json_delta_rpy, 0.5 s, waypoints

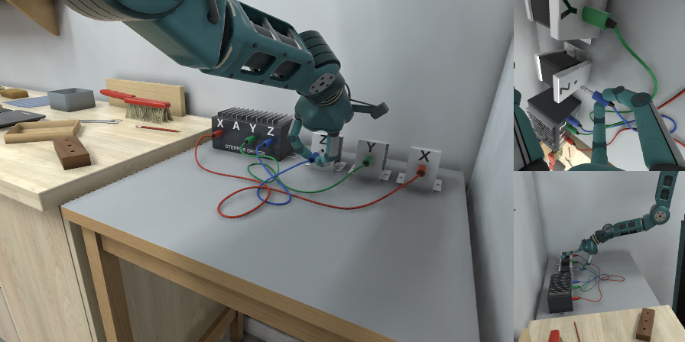R 510 -71 56, 42 17 -89, -89 29 -36, 80, tips 0 -116 131, 12 7 150, -13 7 151. Base. Camera -91 -218 271, 84 38 -39, 42 -91 1

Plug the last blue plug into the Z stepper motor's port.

{"arm": {"position": {"x": 12.8, "y": -1.2, "z": -1.3}, "grip": 0.44, "thumb": {"thumb_x": 0.0, "thumb_y": -0.3, "thumb_z": -0.7}, "index": {"index_x": -15.6, "index_y": -8.8, "index_z": -9.6}, "middle": {"middle_x": 15.5, "middle_y": -8.7, "middle_z": -9.7}}, "base": {"forward": -0.3, "left": 0.0, "turn_left": 0.0}}
